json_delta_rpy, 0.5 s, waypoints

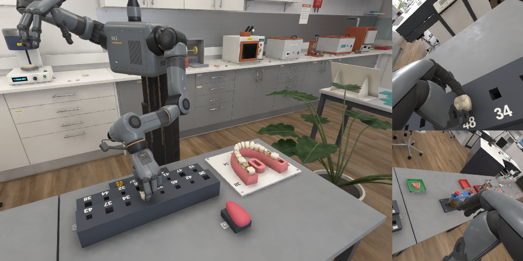R 535 67 512, 0 0 -100, 100 0 0, 96, tips 17 -13 122, 29 106 123, 6 107 125, -18 107 121. L 579 400 79, -1 0 -100, -41 -91 0, 12, tips 16 -26 124, 25 -64 125, 6 -44 74, -13 -41 65. Base. Camera 1012 770 571, -82 -37 -44, -42 91 1

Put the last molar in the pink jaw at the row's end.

{"right": {"position": {"x": -0.1, "y": -0.1, "z": 0.0}}, "left": {"position": {"x": -3.3, "y": 3.6, "z": 53.5}, "rotation": {"roll": 0.0, "pitch": 0.0, "yaw": -0.6}, "grip": 0.00, "thumb": {"thumb_x": 2.0, "thumb_y": -12.0, "thumb_z": -3.0}, "index": {"index_x": -1.0, "index_y": 10.9, "index_z": -3.1}, "middle": {"middle_x": 0.0, "middle_y": -0.1, "middle_z": -5.9}, "ring": {"ring_x": -0.1, "ring_y": 0.0, "ring_z": -5.9}}, "base": {"forward": 0.1, "left": 0.0, "turn_left": 0.0}}
